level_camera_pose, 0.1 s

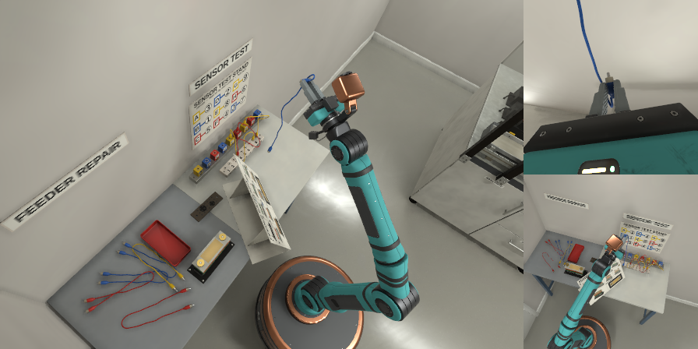R 225 600 686, -55 -24 80, -81 -4 -58, 12. Camera 1339, 13 85 51, 99 -15 0
R556650422445476580419496442012

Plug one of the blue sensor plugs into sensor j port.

R575662442462480590408496461000
